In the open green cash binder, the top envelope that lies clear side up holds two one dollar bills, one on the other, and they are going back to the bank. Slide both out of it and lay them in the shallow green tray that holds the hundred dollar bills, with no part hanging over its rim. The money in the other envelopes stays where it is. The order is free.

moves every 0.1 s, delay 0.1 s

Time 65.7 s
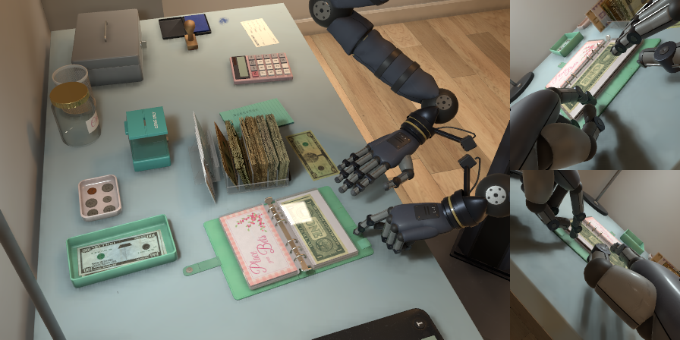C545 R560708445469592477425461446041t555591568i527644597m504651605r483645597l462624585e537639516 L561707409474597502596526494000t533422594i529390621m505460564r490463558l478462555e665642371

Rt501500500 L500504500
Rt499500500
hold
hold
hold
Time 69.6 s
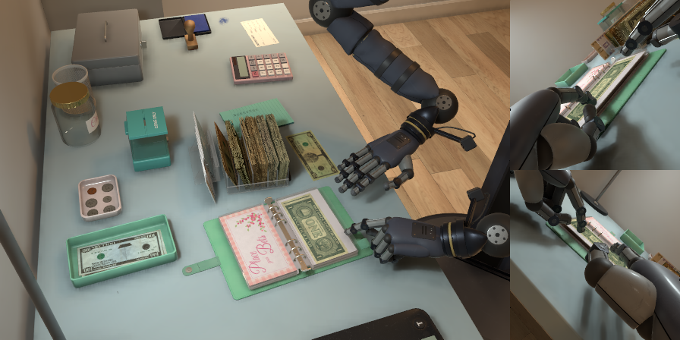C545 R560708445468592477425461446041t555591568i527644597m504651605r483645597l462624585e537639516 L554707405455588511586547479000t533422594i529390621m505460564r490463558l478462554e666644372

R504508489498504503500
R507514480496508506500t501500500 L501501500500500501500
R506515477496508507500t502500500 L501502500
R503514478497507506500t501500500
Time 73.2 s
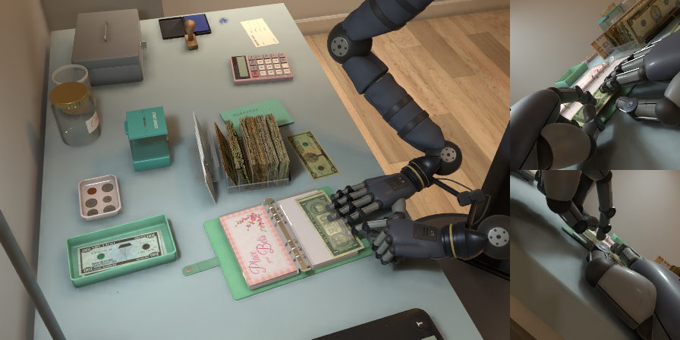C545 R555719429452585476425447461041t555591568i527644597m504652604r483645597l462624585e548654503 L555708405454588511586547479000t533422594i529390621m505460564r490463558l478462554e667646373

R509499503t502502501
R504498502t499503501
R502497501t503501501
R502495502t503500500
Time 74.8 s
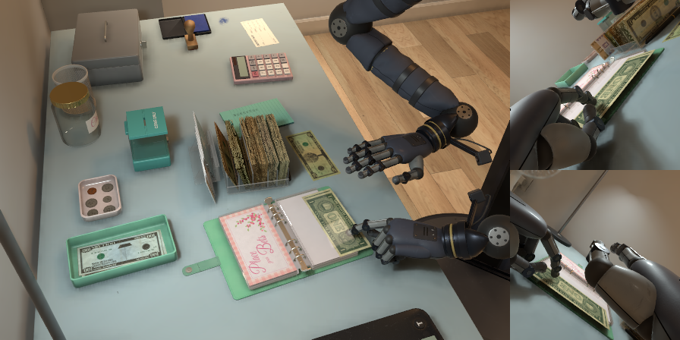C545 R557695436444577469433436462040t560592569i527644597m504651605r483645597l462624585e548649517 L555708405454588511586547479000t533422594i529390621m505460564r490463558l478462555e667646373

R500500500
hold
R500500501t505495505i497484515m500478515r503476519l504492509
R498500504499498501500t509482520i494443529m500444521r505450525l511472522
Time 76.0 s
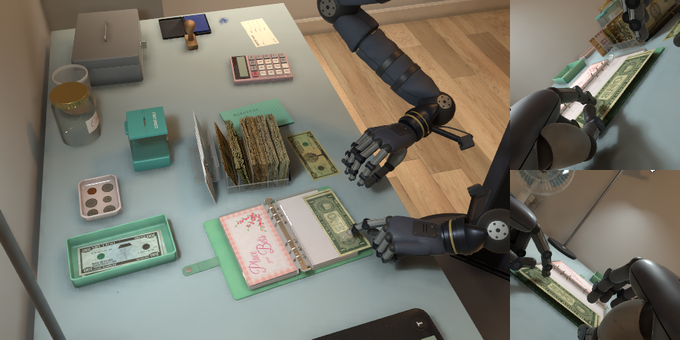C545 R552695441447574458442432455028t516531625i521569625m504579626r488577622l472585610e541639522 L555706405459591509588542480000t533422594i529390621m505460564r490463558l478462554e665641370

R495500504499494501500i500495500m500487500r500488500l500489500 L500496501499500496500
R494500502499494501500t500498500i500499500l500490500 L500495501499499495500
R493502501499494501500t500509497i500493499m500499499r500494500l500489500 L500494501499499495500
R493502499499494501500t499500500i500498500m500496500l500499500 L501493500499499495500
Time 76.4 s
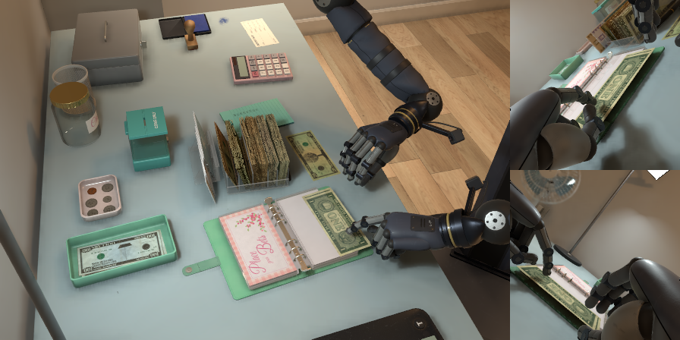C545 R550696442450572453447431451019t515532624i521564625m504568626r488565622l472570610e538634524 L555704405465593508591536480000t533422594i529390621m505460564r490463558l478462555e661636367

R492502497499493501500t500508498i500495499m500496499l500495500 L501493500499498495500e488481493
R491502495499493501500t502518493i499490497m500491498 L501493501499498494500e486479493
R491502494499493501500t501500500i500499500m500499500 L500493501499498494500
R491503493499493500500t499490503i500505502m500500501 L501494501499499494500
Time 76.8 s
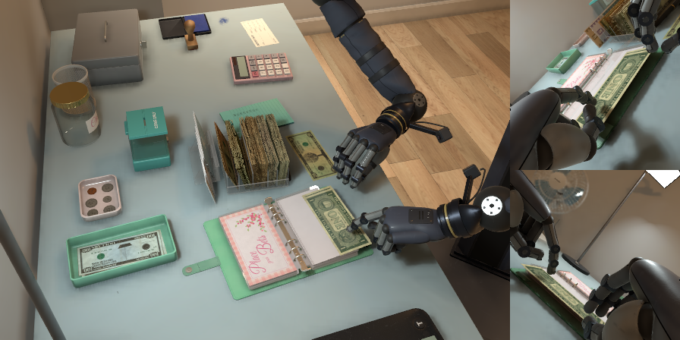C545 R546697440455571446454429446004t516541622i521558624m504562625r488564622l472566610e535630523 L556701405473596505595527482000t533422594i529390621m505460564r490463558l478462554e656628364

R491503493499494500500i500506502 L501495501499499496500
R494501495500496500500
L500499500500500499500
R501500500500500500500
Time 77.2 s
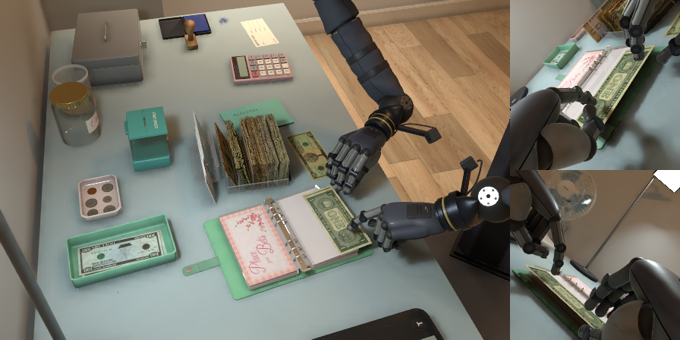C545 R544697438457571443457429444016t515531625i521562626m504563626r488564622l472565610e534628523 L556700405476597504595524482000t533422594i529390621m505460564r490463558l478462554e654624364

hold
hold
R497502499
R493504497 L500499499
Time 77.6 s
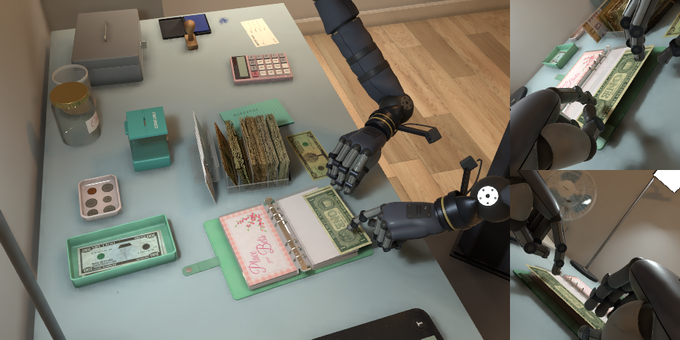C545 R543698438457571443457429444017t515531625i521562626m504563626r488564622l472565610e534628523 L556700405476597504595524482000t533422594i529390621m505460564r490463558l478462555e654624364

R492503496 L499498499
R492502497
R492502497
R493501497
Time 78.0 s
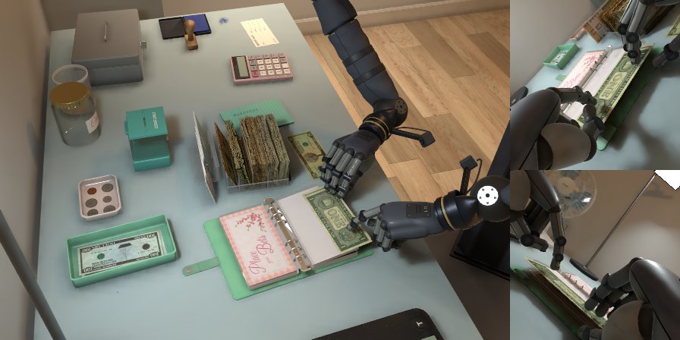C545 R540699436457571443457429444017t515531625i521562626m504563626r488564622l472565610e533628522 L556700405476597504595524482000t533422594i529390621m505460564r490463558l478462555e654624363

R493500497
R493500497
hold
hold
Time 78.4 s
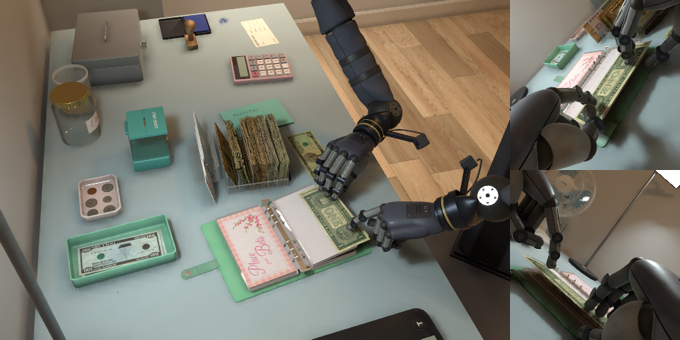C545 R537699435457570443457429444017t515531625i521562626m504563626r488563621l472565610e533628522 L556700405476597504595524482000t533422594i529390621m505460564r490463558l478462554e654624363

hold
Rt500506500i500494500m500494500r500495500l500494500
hold
Rt500506500i500493500m500494500r500495500l500494500
R500500500t500506500i500493500m500494500r500495500l500494500
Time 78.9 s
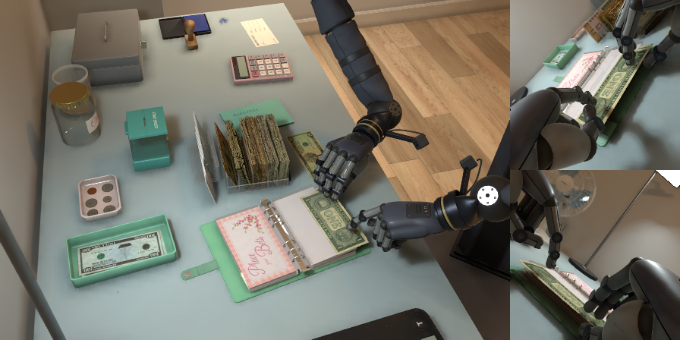C545 R538699435457570443457429444005t515536625i521557626m504557626r488558622l472559610e533628522 L556700405476597504595524482000t533422594i529390621m505460564r490463558l478462555e654624363

Rt500505500i500493500m500494500r500495500l500494500
Rt500506499i500492498m500494499r500495500l500494499
Rt500508499m500493499r500495500l500494499
Rt500505499i500496499m500498499r500493500
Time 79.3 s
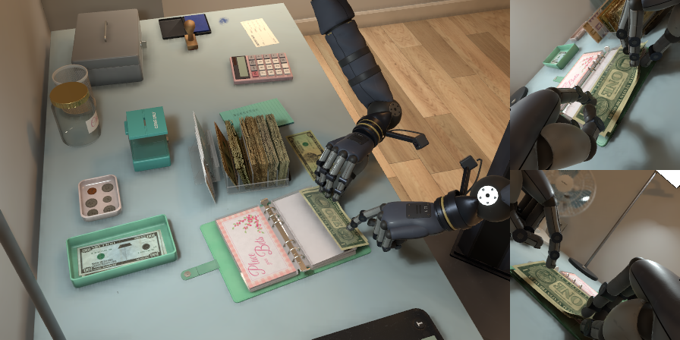C545 R537699435457570443457429444000t515538625i521553626m504553626r487553622l472552609e533628522 L556700405476597504595524482000t533422594i529390621m505460564r490463558l478462554e654624363

Rt501510497i500493498m501497498
Rt501515495i499490497m501495497 Li500500501
Rt501517494i499489496
hold
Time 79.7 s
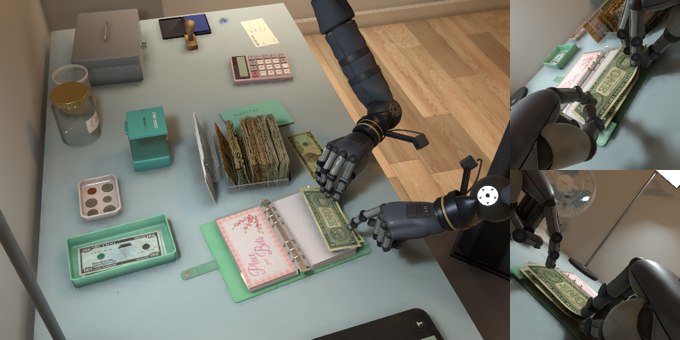C545 R537699435457570443457429444000t515538626i521552626m504552626r487548622l472549609e533628522 L556700405476597504595524482000t533422594i529391622m505460564r490463558l478462555e654624363

Li500498499
R501499501500501501500 L500499500
R502498501500502501500 L500498500
R503498500500503500500 L500498500
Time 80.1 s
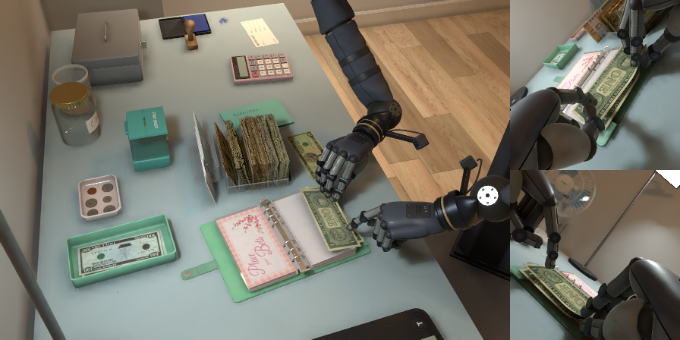C545 R538699436456570444457429445000t515538626i522552626m504552626r487548622l472549609e533628522 L556700405476597504595524482000t533422594i529390622m505460564r490463558l478462554e654623363

R503497500500503500500 L499498500
R503497501500502500500 L499498499i499500500
R502498501500502500500
L500499500
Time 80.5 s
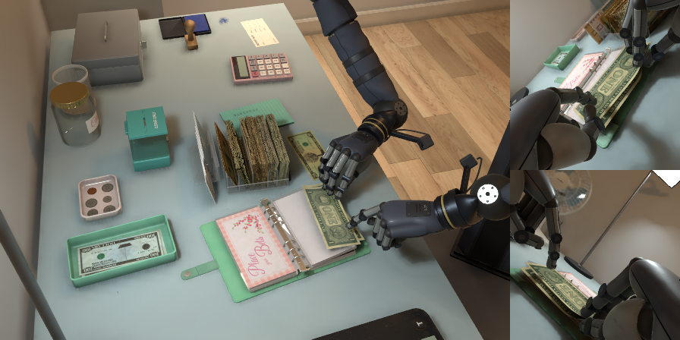C545 R539698436454570446455429446000t515538626i522552626m504552626r487548622l472549609e534629522 L556699405476597504595524482000t533422594i529390621m505460564r490463558l478462554e653623363

hold
hold
hold
R505499502
R510497505
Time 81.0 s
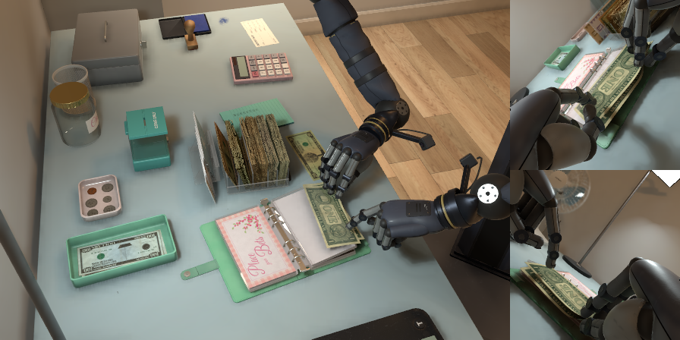C545 R539698436454570446454429447000t515538626i522552626m504552626r487548622l472549609e534629522 L556699405476597504595524482000t533422594i528390621m505460564r490463558l478462554e653623363

R513496508
R513496510e500498501 Li501500500
R514497511
R515496512
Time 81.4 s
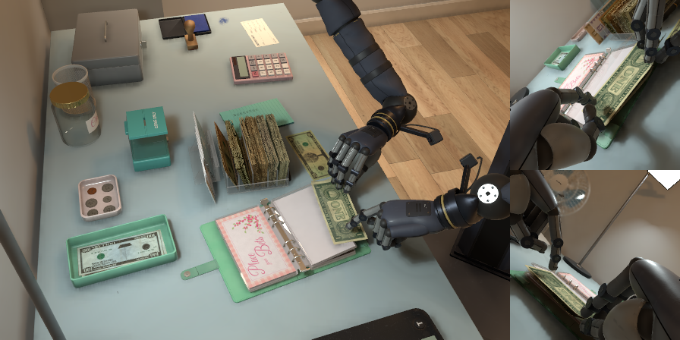C545 R544696440454570446454429447000t515538626i522552626m504552626r487548622l472549609e535629523 L556698405476597504595524482000t533422594i529390621m505460564r490463558l478462555e653622363

R515496512
R511494512
R506490512
R502486512
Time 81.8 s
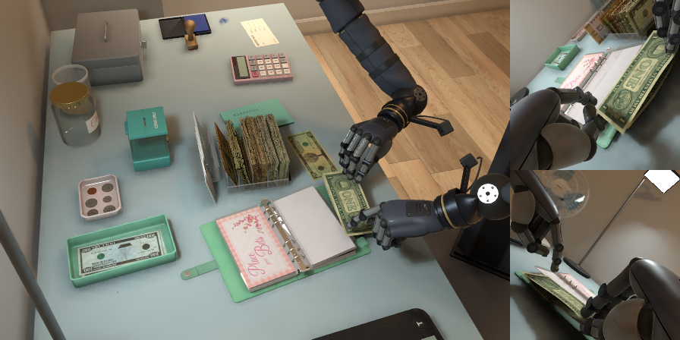C545 R550694445454570446454429447000t515538626i522552626m504552626r487548622l472549609e535628525 L556699405476597504595524482000t533422594i529390622m505460564r490463558l478462555e653623363

R497481513 Li499500500
R492476513
R489475513
R489477511
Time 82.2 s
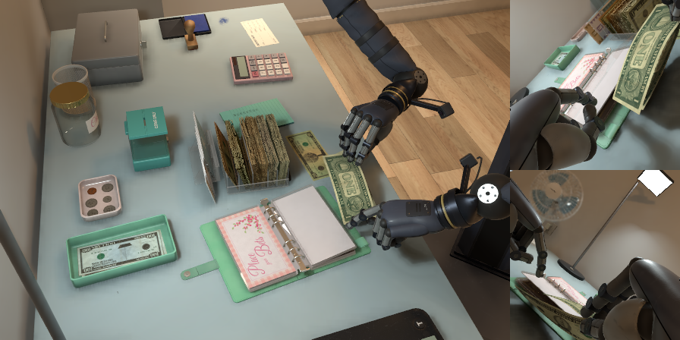C545 R547684451454570446454429446000t515538626i522552626m504552626r487548622l472549609e531617528 L556698405476597504595524482000t533422594i529390622m505460564r490463558l478462555e653623363

R493486506
R497495502
hold
hold
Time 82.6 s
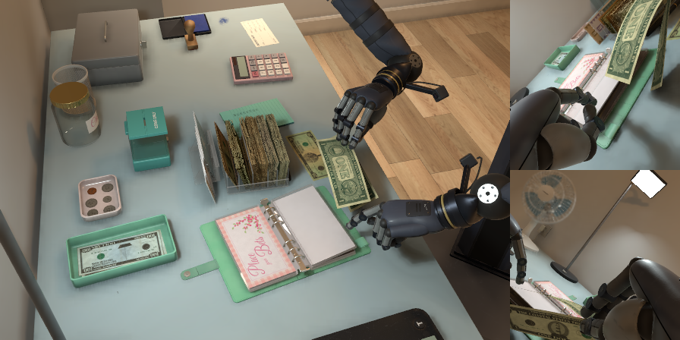C545 R545680453454570446454429447000t515538626i522552626m504552626r487548622l472549609e530612528 L556699405476597504595524482000t533422594i529390622m505460564r490463558l478462554e653623363

hold
hold
hold
hold
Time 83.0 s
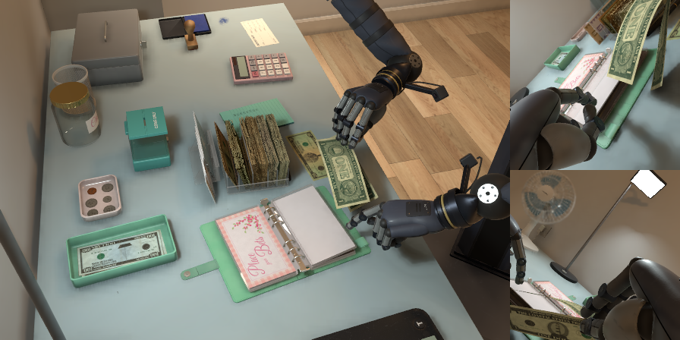C545 R545680453454570446454429447000t515538626i522552626m504552626r487548622l472549609e530612528 L556699405476597504595524482000t533422594i529390622m505460564r490463558l478462554e653623363

hold
R499498500498502497500 L500504500500499500500
R499495500496504494500 L501508501500498500500
R498494500495505493500 L501509502500497500500
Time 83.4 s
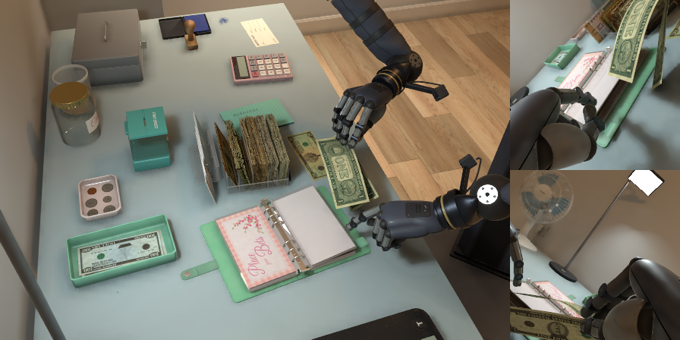C545 R545679453456571445448430451000t515538626i522552626m504552626r487548622l472549609e530612529 L556701406476597504596524484000t533422594i528390622m505460564r490463558l478462554e654625364

R498494500495506493500 L501508501500497500500
R498494500495506493500 L501507501500498500500
R499494500495505493500 L501506501500498501500
R499494499495505493500 L502505502
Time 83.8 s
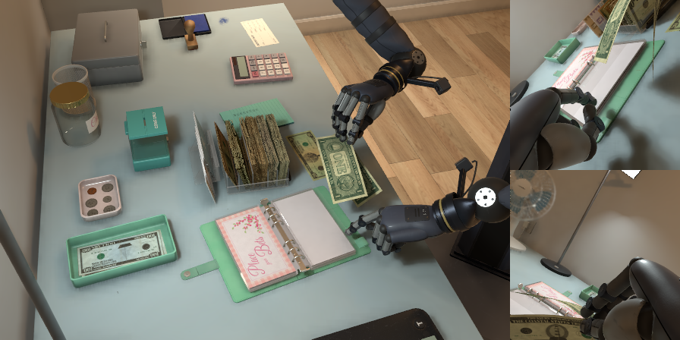C545 R544676453458571443439432460000t515538626i522552626m504552626r487548622l472549609e529611529 L556703406476597503596524487000t533422594i528390622m505460564r490463558l478462554e655629366

R498495500495506493500 L503504501500498501500
R498495500494506493500 L504503502
R499495500494506493500 L505503503500499501500
R499495500495505493500 L507501504500499501500
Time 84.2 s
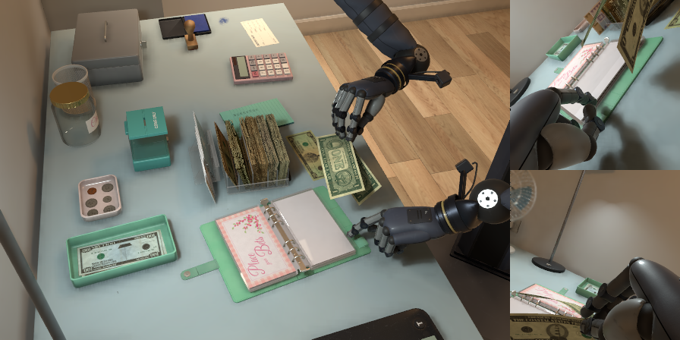C545 R544674453461570441428436472000t515538626i522552626m504552626r487548622l472549609e529611529 L558705407475597503596525489000t533422594i528390622m505460564r490463558l478462555e658633367

R498495500495505493500 L509499503
R499496500496505494500 L511495501
R500498500497504496500 L512493501
R500499500 L508495500
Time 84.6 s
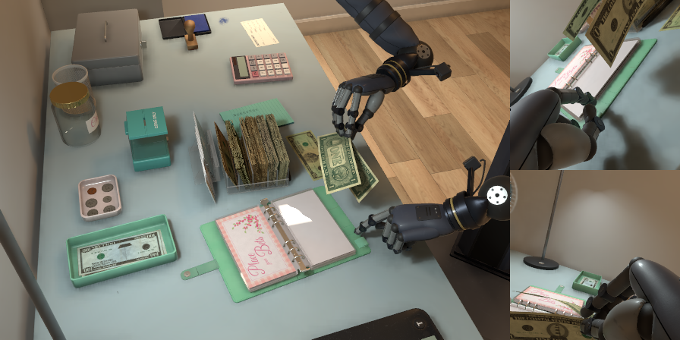C545 R543673453463570439421441481000t515538626i522552626m504552626r487548622l472549609e529611529 L563703407474597503596526490000t533422594i528390622m505460564r490463558l478462554e662634365

hold
hold
hold
hold
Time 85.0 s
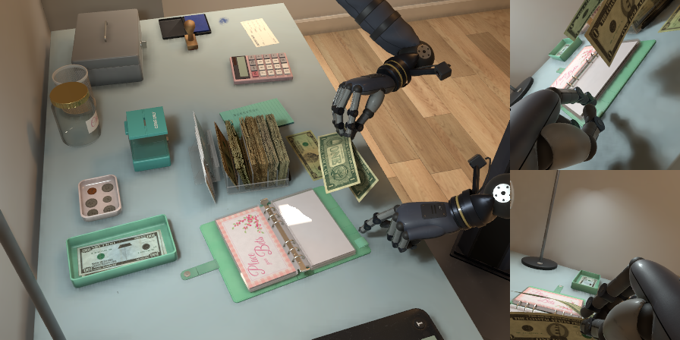C545 R543673453463570439421441481000t515538626i522552626m504552626r487548622l472549609e529611529 L563703407474597503596526490000t533422594i528390622m505460564r490463558l478462554e663634365

R494496492500502500500 L508493498500499500500
R487492484500504499500 L515487496
R482489479500506499500 L517484494500498500500e515490487
R478488478501508500500 L516483494
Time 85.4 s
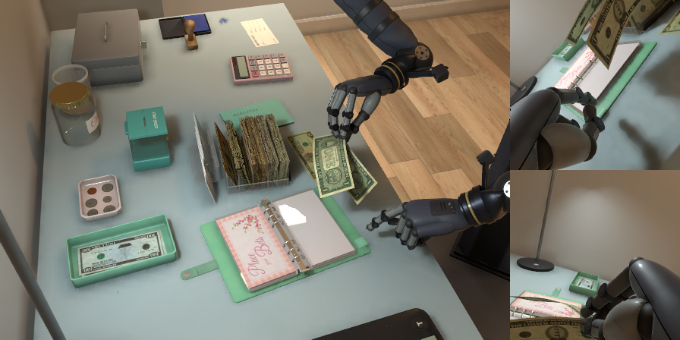C545 R538670447460570441420442485000t515538626i522552626m504552626r487548622l472549609e528611527 L568698406474597502596526492000t533422594i528390622m505460564r490463558l478462555e668631361

R472485476501512500500 L514483496501499500500
R467481474501515500500 L512482496500499500500
R463480474501516500500e495511483 L511481496500499500500
R462480475501517499500e495513480 L511481495
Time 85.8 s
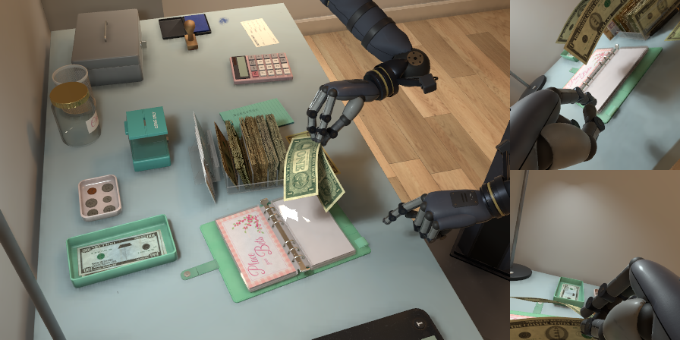C545 R521662436448571453418442504000t514538626i522552626m504552626r487548622l472549609e527615522 L574689404474596502596526493000t533422594i528390622m505460564r490463558l478462555e673627357

R462480476501517499500e496515478 L511480495500499500500
R462481478501517500500 L511480495500498499500
R462481480501517500500 L510479496
R461482481501517500500 L509479496
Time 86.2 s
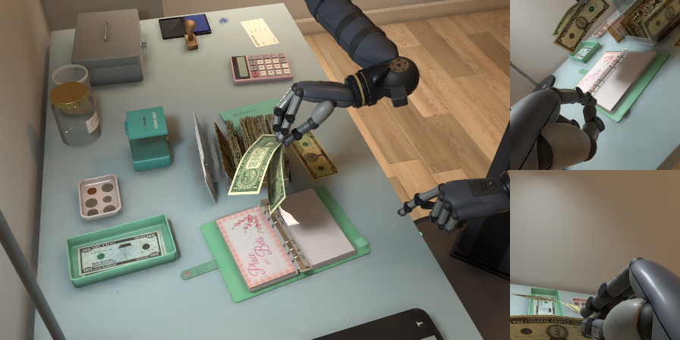C545 R506654428439572467421443521000t514538626i522553626m504552626r487548622l472549609e525622512 L578682402474597501596526495000t533422594i528390622m505460564r490463558l478462555e677621353

R461483482501517500500 L509479496500499500500
R461484483501517500500 L509478496e506483493
R460485484501517500500 L509477497e507481492
R459486485501517500500 L508477496500499500500e507482493
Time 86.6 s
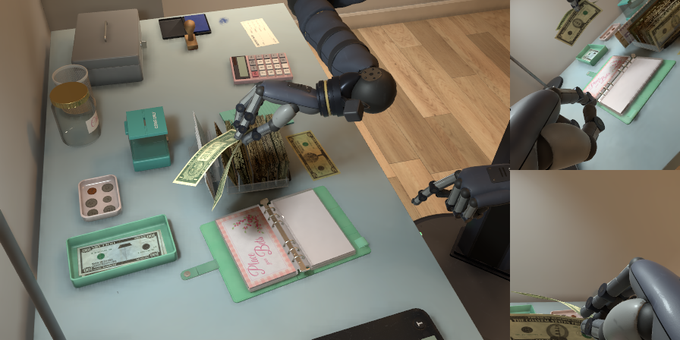C545 R488647421434573485428443540000t514538625i522553626m504552626r487548622l472549609e524628498 L582672400474597501596526496000t533422594i528390622m505460564r490463558l478462555e680614350

R459487486501517500500 L508476497
R458488487500517500500e498499461 L507476497
R459490488500516500500 L507475497
R461491489501515500500 L506474497
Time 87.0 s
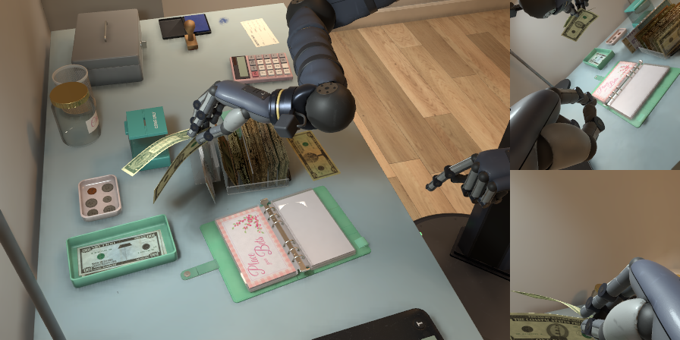C545 R470643416433574502440444556000t514539625i522553626m504552626r487548622l472549609e524628481 L585661399474597501596526497000t533422594i528390622m505460564r490463558l478462555e683607347

R465492490501514500500 L505474498500499500500
R467493491501513501500 L504474498
R469495491501511501500 L504474498e502475497
R470496492500510501500 L503476499e502475497
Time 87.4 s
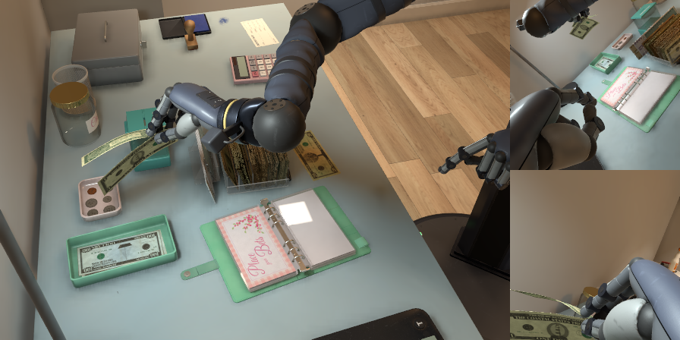C545 R454640412436575518453443567000t514539625i522553626m504552626r487548622l472549609e525625464 L587649397474596500596526498000t533422594i528390622m505460564r490463558l478462555e685598346

R472496493500510501500 L502486500e501487499
R475497493501509501500 L500495500e500497500
R482498494501506501500
R489498497500503501500
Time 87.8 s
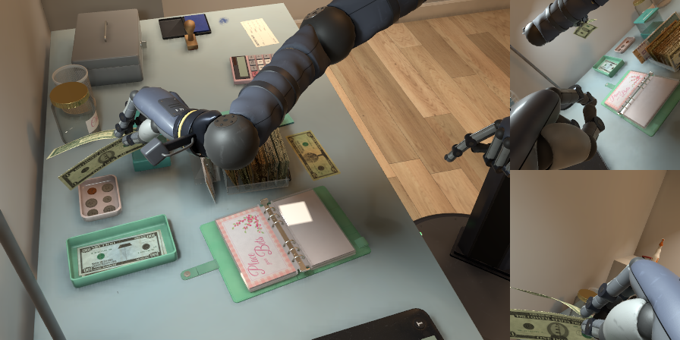C545 R445639410439575526460442572000t513539625i522553626m504552626r487548622l472549609e529617448 L587646397474597501597526498000t533422594i528390622m505460564r490463558l478462555e685594345

R495499500
R498500501
hold
hold
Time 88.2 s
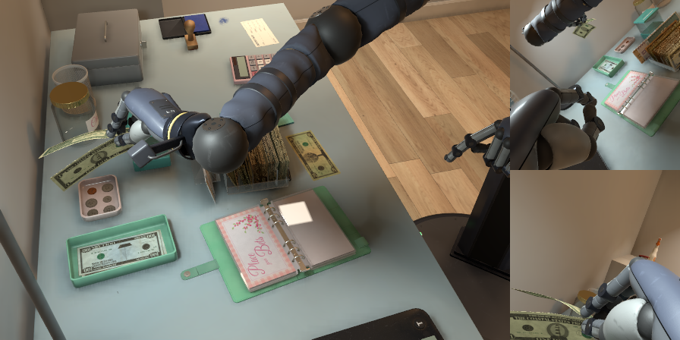C545 R444639410438574526461443572000t513539625i522553626m504552626r487548622l472549609e529616446 L587646398474597501597526498000t533422594i528390622m505460564r490463558l478462555e685594345

hold
hold
hold
hold
hold
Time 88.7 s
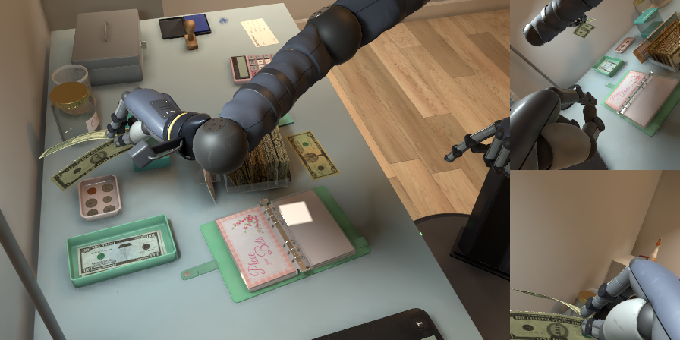C545 R444639410438574526461442572000t513539625i522553626m504552626r487548622l472549609e529616446 L587646398474597501597526498000t533422594i528390622m505460564r490463558l478462555e685594345

hold
hold
R500503500e499503500 L501504500e500504500
R500509500e499510500 L500510500e500510500
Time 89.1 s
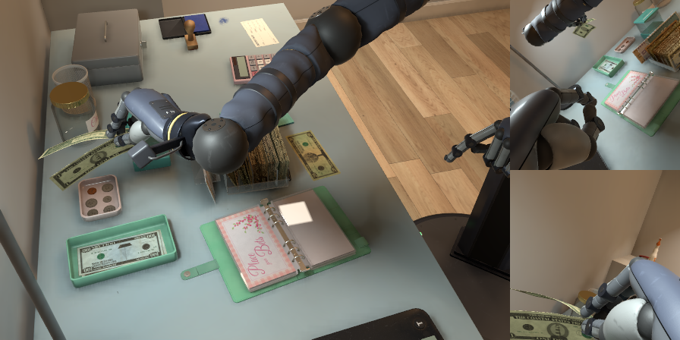C545 R444639410438574526461442572000t513539625i522553626m504552626r487548622l472549609e529617446 L587647398474597501597526498000t533422594i528390622m505460564r490463558l478462555e686595345

R500516500e500516500 L500516500e500516500
R500521500e501520500 L500520500e500520500
R500526500e502522499 L500526500e500525500
R500524500e501521499 L500524500e500524500
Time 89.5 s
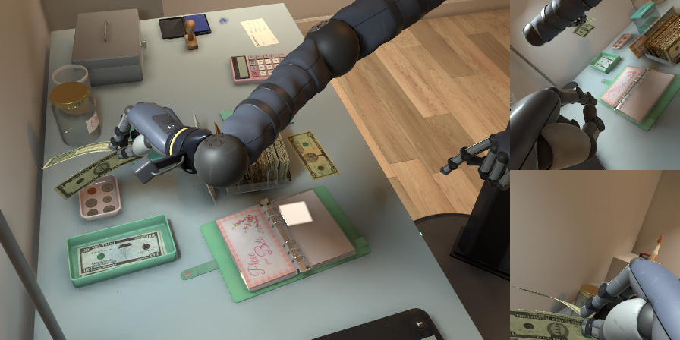C545 R444650410438574526461442572000t513539625i522553626m504552626r487548622l472549609e529625446 L587658398474597501597526498000t533422594i528390622m505460564r490463558l478462555e686604345

R501520500e500520500 L500520500e500521500
R501517500e500519500 L500517500e500518500
R500519500e500519500 L501519500e500519500
R500520500e500520500 L500520500e500520500
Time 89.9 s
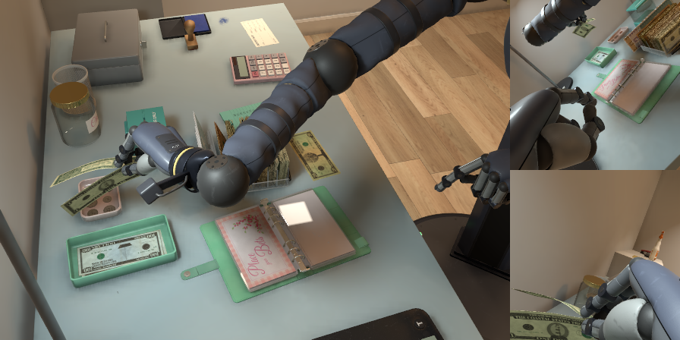C545 R444657410438574526461442572000t513539625i522553626m504552626r487548622l472549609e529634446 L587665398474597501597526498000t533422594i528390622m505460564r490463558l478462554e686613346

R500519500e500520500 L500519500e500519500
R500519500e500519500 L500519500e500519500
R500519500e500519500 L501519501e500520500
R500519500e500520500 L500519500e500520500
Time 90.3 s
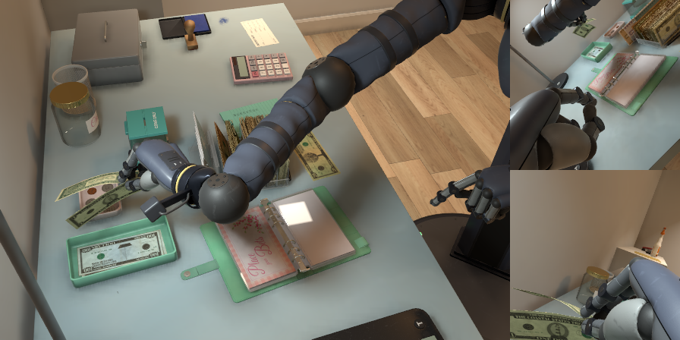C545 R444667410438574526461442572000t513539625i522553626m504552626r487548622l472549609e529642446 L588674398474597501597526498000t533422594i528390622m505460564r490463558l478462554e686621346

R500521500e500521500 L500521500e500521500
R500521500e500521500 L500521500e500521500
R500520500e500521500 L500520500e500520500
R501517500e499520501 L500518500e500518500
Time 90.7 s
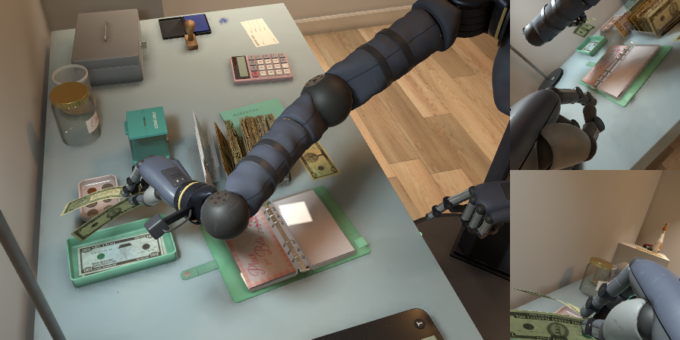C545 R444675410438574526461442572000t513539625i522553626m504552626r487548622l472549609e529651446 L587682397474597501597526498000t533422594i528390622m505460564r490463558l478462555e686630346

R501513500e498518502 L500514500e500515500
R500507501e498511501 L500507500
L500502500
hold
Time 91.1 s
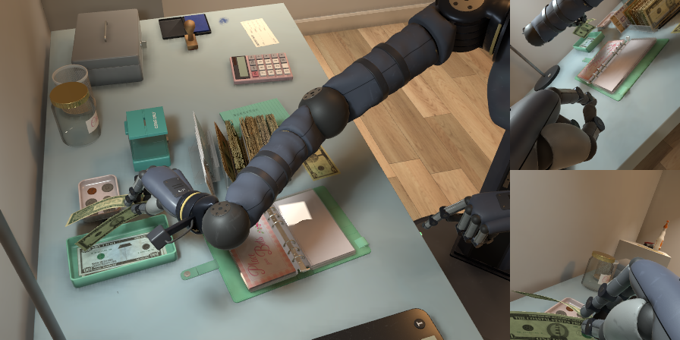C545 R444678410438574526461442572000t513539625i522553626m504552626r487548622l472549609e529656446 L587686397474597501596526498000t533422594i528390622m505460564r490463558l478462555e686634345

hold
hold
hold
hold
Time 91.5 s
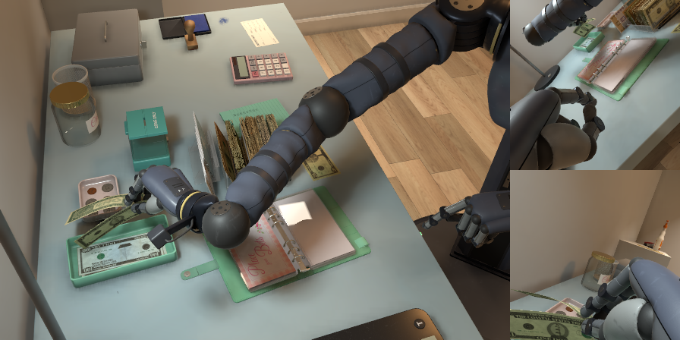C545 R444678410438574526461442572000t513539625i522553626m504552626r487548622l472549609e529656446 L587686397474597501597526498000t533422594i528390622m505460564r490463558l478462555e686634345

hold
hold
hold
hold
R501505498
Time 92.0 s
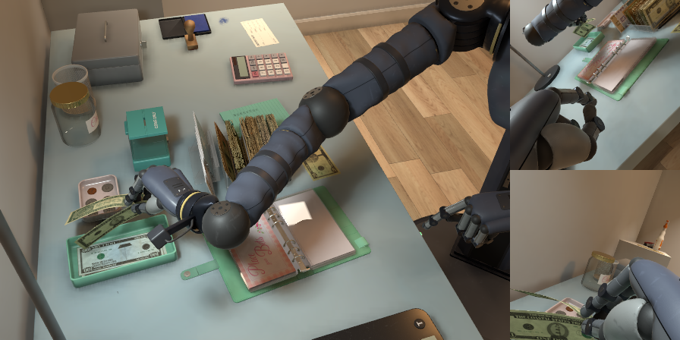C545 R444678410438574526461442572000t513539625i522553626m504552626r487548622l472549609e529656446 L587686397474597501597526498000t533422594i528390622m505460564r490463558l478462555e686634345

R501509496501500499500
R502511494
R503510492500499500500
R504510491500498500500
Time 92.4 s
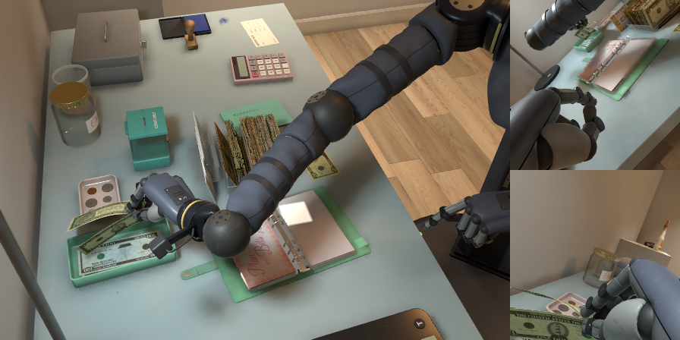C545 R445683407438574526460442571000t513539625i522553626m504552626r487548622l472549609e531657443 L587686397474597501597526498000t533422594i528390622m505460564r490463558l478462555e686634345

R504511490500497500500
R504511490500497500500
R504511490500497500500
R505511491500497500500
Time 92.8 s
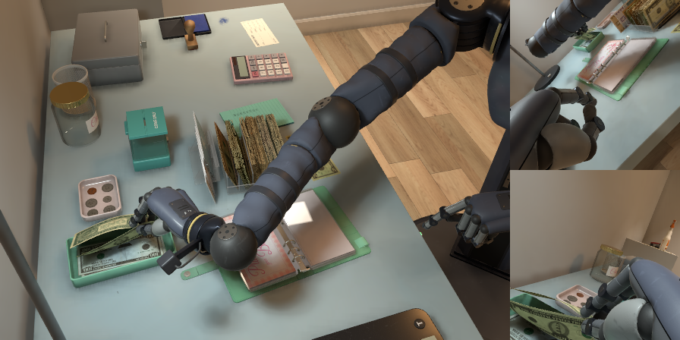C545 R447688403437574523457442569000t514539625i522553626m504552626r487548622l472549609e534658440 L587686397474597501597526498000t533422594i528390622m505460564r490463558l478462554e686634345

R504511493500498500500
R503510495500498500500
R502509496499498500500
R501509498
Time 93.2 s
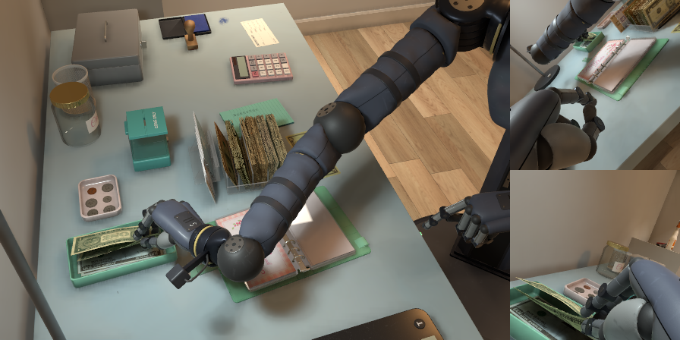C545 R448692401437574522455442568000t514539625i522553626m504552626r487548622l472549609e535659439 L587686397474597501597526498000t533422594i528390622m505460564r490463558l478462555e686634345

R501508498500499500500
hold
hold
R500500500
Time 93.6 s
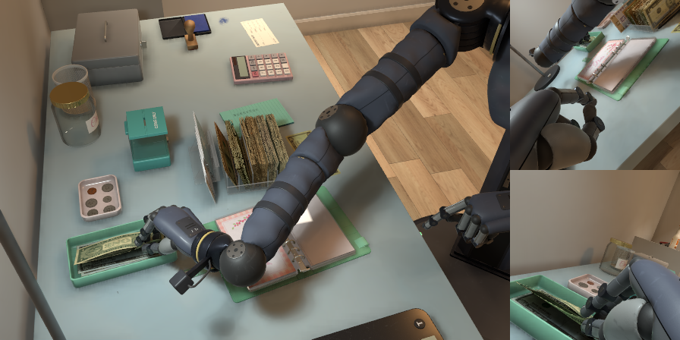C545 R448694400437574521455442568000t514539625i522553626m504552626r487548622l472549609e536660438 L587686397474597501597526498000t533422594i528390622m505460564r490463558l478462555e686634345

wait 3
R500499502
R499499504t502509496i499495498m500499498r500505500l499505501
Rt502497499i499509501m500509499r500510500l499511501
R499499502t501488499i499513499m500513499r499521502l500518501
